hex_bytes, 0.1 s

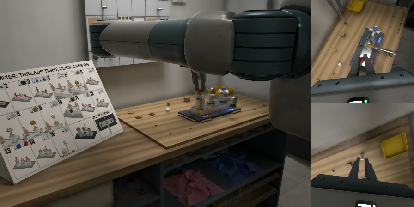R 221 277 1366, 0 100 0, 100 0 8, 20. L 189 260 1072, 20 88 43, 91 0 -42, 17. Base. Camera 398, 0 29 96, 100 0 0

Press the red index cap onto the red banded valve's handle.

7FE7FE87E800800800D7F7EA7FB829800800800FFF800800800
